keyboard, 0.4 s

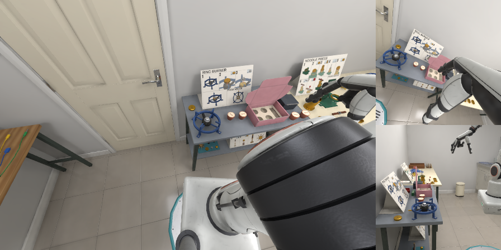R 476 355 297, 0 100 0, 5 0 100, 136, tips 21 -16 175, 34 149 177, 9 149 178, -14 57 93, -31 55 85. Base. Camera 829, 0 81 58, 100 0 0

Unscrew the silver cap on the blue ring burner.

> d1 B 52 -103 7.4
